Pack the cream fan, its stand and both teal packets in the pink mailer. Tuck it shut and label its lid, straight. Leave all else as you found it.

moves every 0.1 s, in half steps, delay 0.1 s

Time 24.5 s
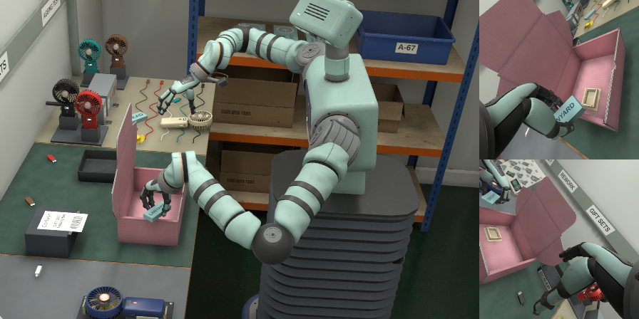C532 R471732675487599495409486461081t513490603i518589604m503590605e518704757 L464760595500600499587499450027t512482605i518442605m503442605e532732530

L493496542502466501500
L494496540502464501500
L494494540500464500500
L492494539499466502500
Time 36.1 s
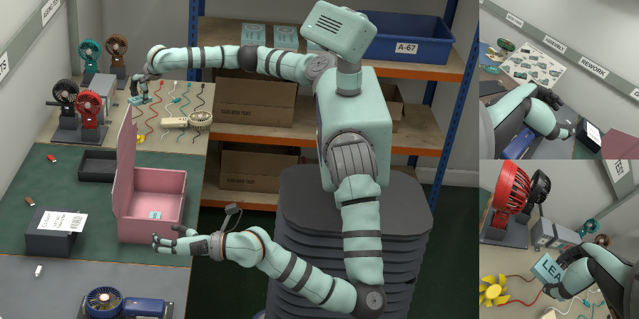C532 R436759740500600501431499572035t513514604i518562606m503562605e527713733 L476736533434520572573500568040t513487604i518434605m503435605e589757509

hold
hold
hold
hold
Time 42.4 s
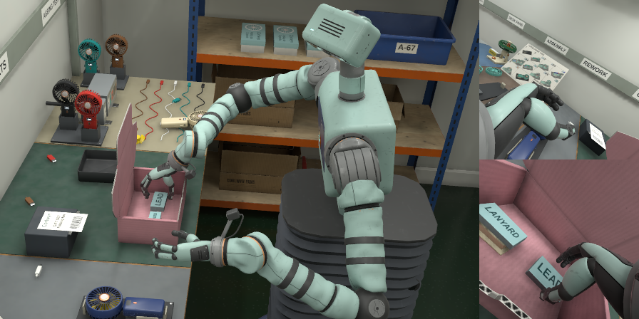C532 R461779640500600500400500503055t513505605i518573605m504573605e517731708 L476736533434521572573500568040t513487604i518434605m503435605e589757509

R503400503t500497500i500503500m500503500
R503416518500504500500m500504500e488452517
R506436535500508500500t500497500i500503500
R507462563500520500500
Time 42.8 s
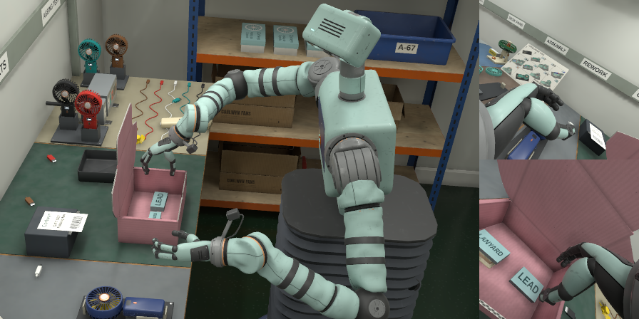C532 R462760646500600500400500508061t513503605i518576605m504576605e515722712 L476736533434521572573500568040t513487604i518434605m503435605e589757509

R509484585500532500500
R511498598501536498500
R511504604501538498500
R511506606500538500500
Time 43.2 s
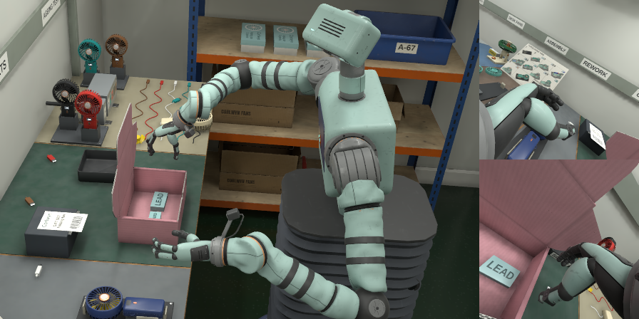C532 R464760667500600499406500535062t513502605i518576605m504577605e521719723 L476736533434521572573500568040t513487604i518434605m503435605e589757508

R511506604502538501500
R511506604503538499500
R511506604500536500500
R511506604500536500500
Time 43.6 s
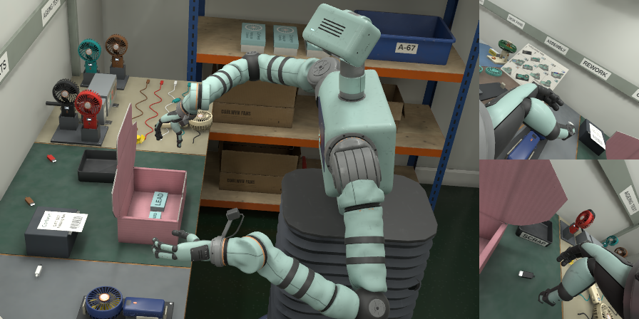C532 R465762687500600499418500557062t513502605i518576605m504577605e530716734 L476736533434521572573500568040t513487604i518434605m503435605e589757508

R511506604502538501500
R511506604502538501500
R511506604501536498500
R513506605501536498500
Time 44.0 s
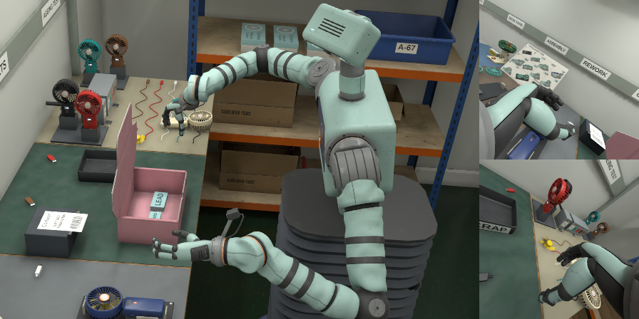C532 R468764713500600499440501580062t513502605i518576605m504577605e539713742 L476736533434521572573500568040t513487604i518434605m503435605e589757508

R514506603502538501500
R512504602502538501500
R511506604500536500500
R511506604500536500500
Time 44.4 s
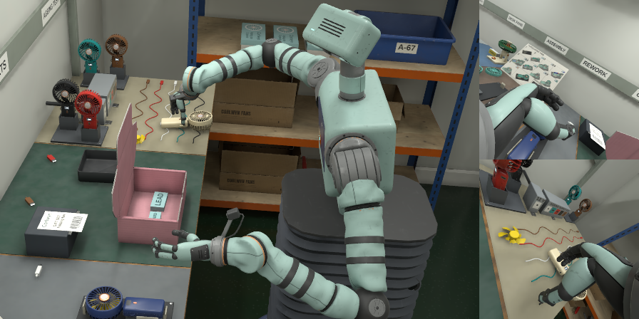C532 R470766736500600499465501594062t513502605i518576605m504577605e545710746 L476736533434521572573500568040t513487604i518434605m503435605e589757508

R511504600502536501500
R509504591502532501500
R509504578502528501500
R508502555502520501500
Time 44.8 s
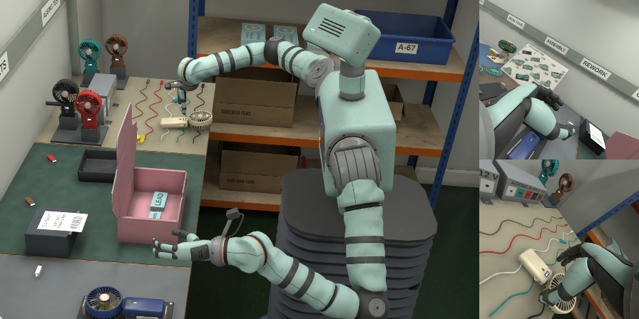C532 R471767754500600499486501599062t513502605i518576605m504577605e547709747 L476736533434521572573500568040t513487604i518434605m503435605e589757509

R507498532502512501500
R504498514
hold
hold
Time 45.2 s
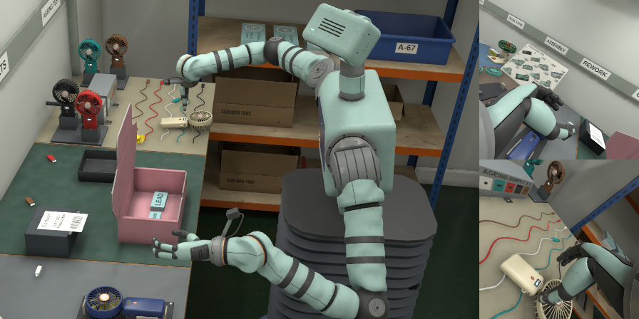C532 R472768758500600500491500600062t513502605i518576605m504577605e547709747 L476736533434521572573500568040t513487604i518434605m503435605e589757509

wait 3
R501496498
R501496496
hold
hold
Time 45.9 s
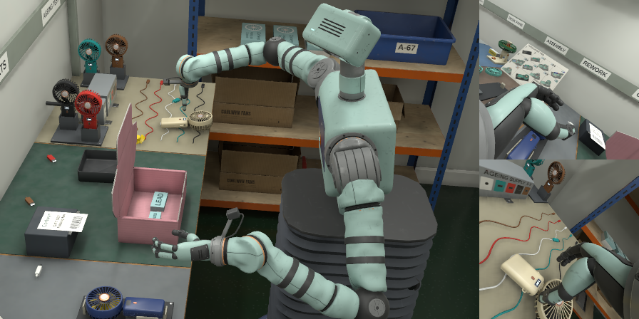C532 R471768758500600500491500600062t513502605i518576605m504577605e547709747 L476736533434521572573500568040t513487604i518434605m503435605e589757509

hold
R503532499500502500500
R503568499500504500500
R501572498
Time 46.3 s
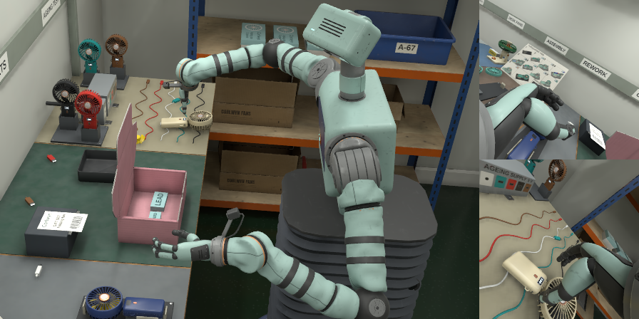C532 R472775757500600500493500600062t513502605i518576605m504577605e546713746 L476736533434521572573500568040t513487604i518434605m503435605e589757509

R501560498
R503550499
R503542499
R503524499
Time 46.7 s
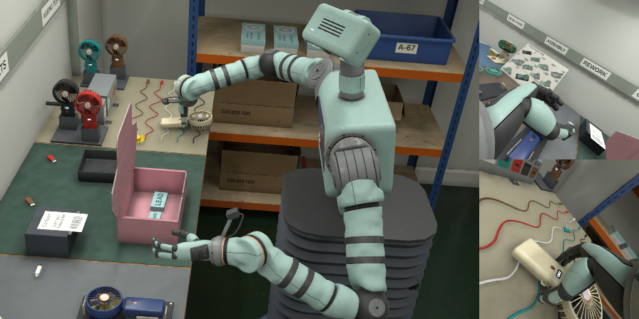C532 R471788757500600500493500600062t513502605i518576605m504577605e544720743 L476736533434521572573500568040t513487604i518434605m503435605e589757509

R502506501
hold
Rt500502500i500497500m500497500
Rt500507500i500492500m500492500
R503496499t500511500i500488500m500488500
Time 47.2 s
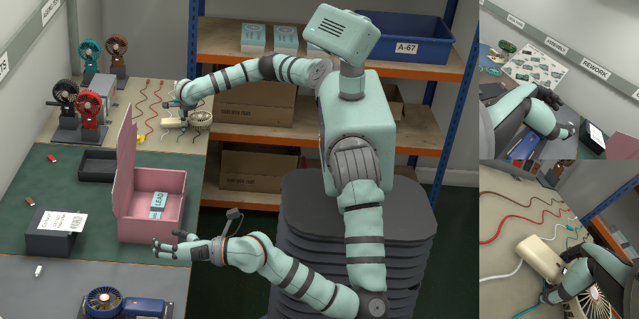C532 R471789757500600500493500600060t513503605i518575605m504575605e544721743 L476736533434521572573500568040t513487604i518434605m503435605e589757509

Rt500511500i500488500m500488500
Rt500510500i500498500m500488500
Rt500510500i500504500m500489500
Rt501500500i500497500m500501500
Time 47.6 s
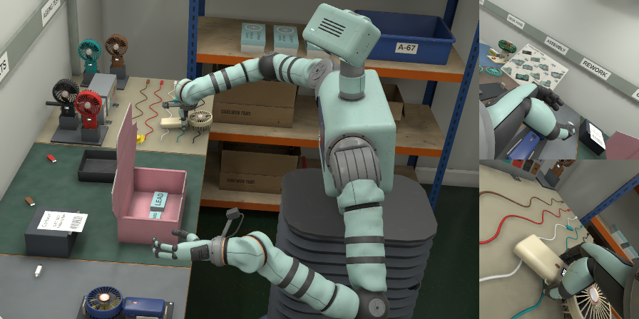C532 R472789757500600500493500600038t512514605i518566605m504562606e544721743 L476736533434521572573500568040t513487604i518434605m503435605e589757509

Rt501503499i500493499m500501498
hold
Rt501508498i500493499m500497499
Rt500506499i500496500
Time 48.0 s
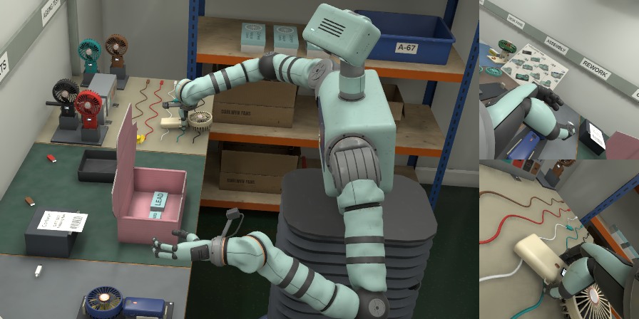C532 R472789757500600500493500600035t513515604i518563605m503561605e544721743 L476736533434521572573500568040t513487604i518434605m503435605e589757509

Rt500505499i500497500
Rt500504500
Rm500499500
hold
R502476501
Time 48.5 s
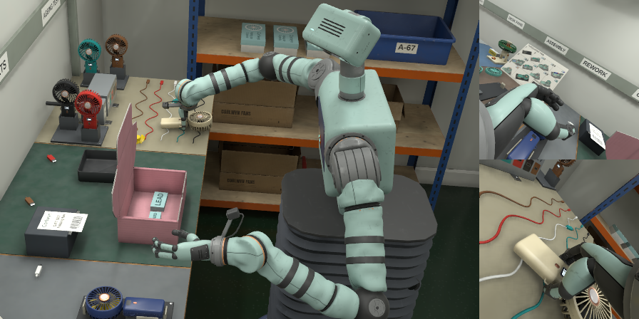C532 R472789757500600500493500600036t513514604i518564605m503561605e544721743 L476736533434521572573500568040t513487604i518434605m503435605e589757509

R502442501e503466511
R503418499
R501410496t500506499i500496500
R501416490t501507499i500495500m500498500
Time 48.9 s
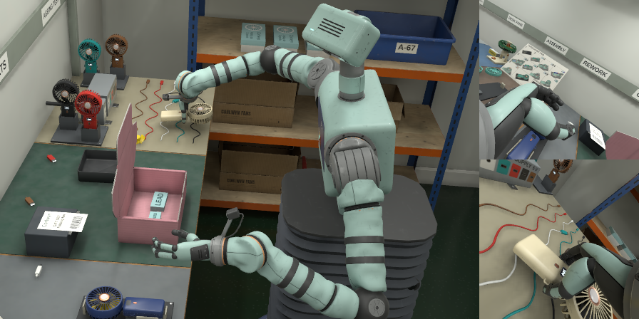C532 R471774757500600500493500600036t513514605i518564605m503561605e546712746 L476736533434521572573500568040t513487604i518434605m503435605e589757508

R500428479t501508499
R499440462498494499500
R498452445497480501500t501507499
R498468428497470501500
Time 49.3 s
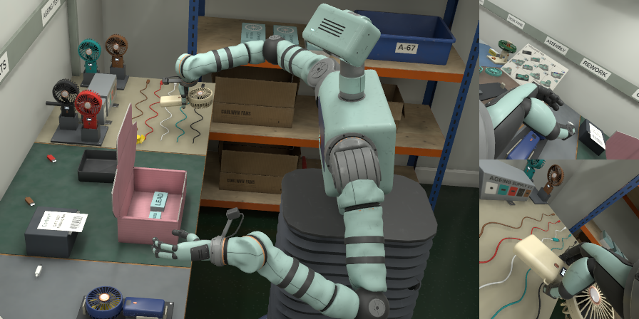C532 R471762751500600500489500599035t513514604i518563606m503560605e546706747 L476736533434521572573500568040t513487604i518434605m503435605e589757508

R496480413497468501500
R495488404497468501500
R494492400497468501500
R495492398497468501500
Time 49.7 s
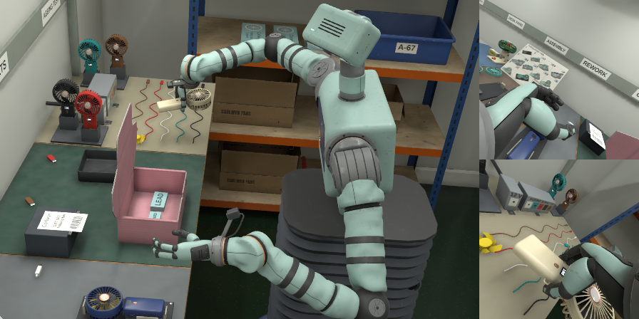C532 R470759732499600498465501594035t513514604i518563606m503560605e544707746 L476736533434521572573500568040t513487604i518434605m503435605e589757508

R495492398497468503500
R495494398497468503500
R494492400497466501500
R494492400497466501500
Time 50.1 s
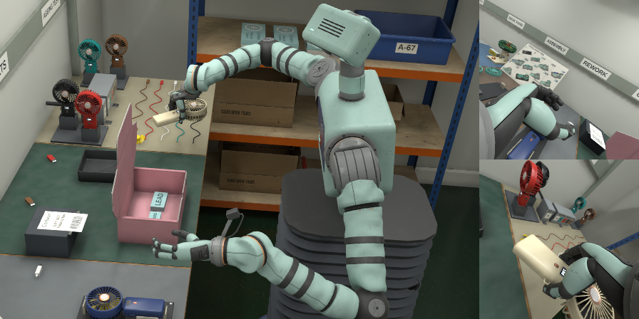C532 R468758706498600496440501580035t513514604i518563606m503560605e537710741 L476736533434521572573500568040t513487604i518434605m503435605e589757508

R494494400496468501500
R494494400496468501500
R494492400497468503500
R494494400497468503500
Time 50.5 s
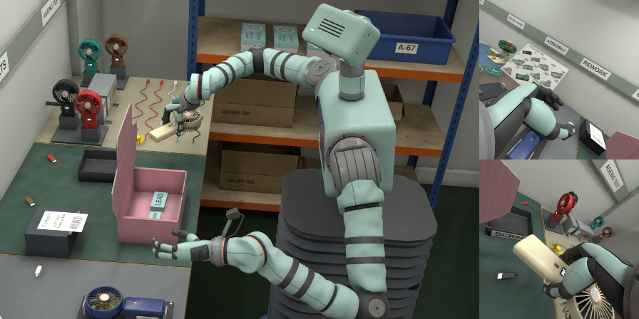C532 R467758687498600494424502565035t513514604i518563606m503560605e529715733 L476736533434521572573500568040t513487604i518434605m503435605e589757509

R492494399497468503500
R491494401497468501500
R493494401497468501500
R493496401497468503500
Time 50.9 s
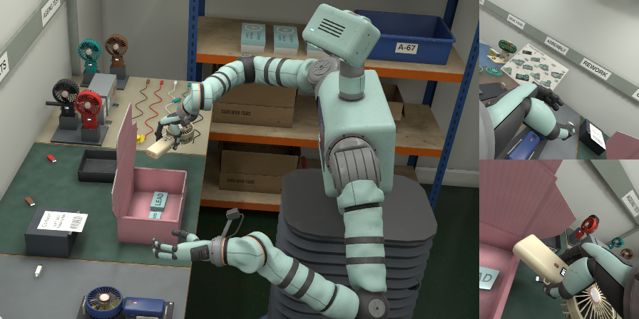C532 R464757661498600492409502542035t513514604i518563606m503560605e520718722 L476736533434521572573500568040t513487604i518434605m503435605e589757509

R494496400497468503500
R493498401497468503500
R491498401497468503500
R492502407496472501500
